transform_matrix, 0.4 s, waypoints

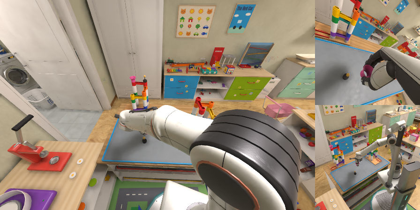R 408 395 997, -1 0 -100, 97 -22 0, 29, tips 21 41 176, 34 91 178, 9 91 178, -15 61 80, -31 59 72. Base. Camera 19 185 1633, 70 24 -68, 32 -95 0
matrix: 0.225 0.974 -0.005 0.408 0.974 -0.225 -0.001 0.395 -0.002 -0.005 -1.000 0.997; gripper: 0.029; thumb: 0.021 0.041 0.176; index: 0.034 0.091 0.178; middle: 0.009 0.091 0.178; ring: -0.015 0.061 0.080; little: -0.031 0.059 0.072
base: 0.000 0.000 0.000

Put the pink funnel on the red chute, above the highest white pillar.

matrix: 0.227 0.974 0.001 0.479 0.974 -0.227 -0.009 0.285 -0.009 0.003 -1.000 1.057; gripper: 0.014; thumb: 0.021 0.051 0.173; index: 0.033 0.087 0.177; middle: 0.009 0.084 0.176; ring: -0.015 0.060 0.079; little: -0.030 0.059 0.073
